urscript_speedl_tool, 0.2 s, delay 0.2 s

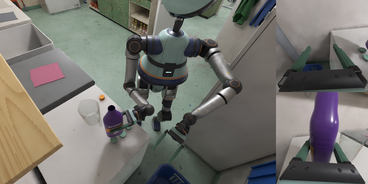R -97 676 312, -91 6 -41, -41 4 91, 61. L 166 682 175, -66 30 -69, -73 0 69, 80. Camera 829, 6 78 63, 100 -7 0

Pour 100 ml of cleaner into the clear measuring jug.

speedl(in_tool([0.022, -0.008, 0.187, -0.05, 0.03, 0.87]), a=5) # right
rq_move(92) # right
speedl(in_tool([0.000, 0.000, 0.000, 0.00, 0.00, 0.00]), a=5) # left
rq_move(0) # left
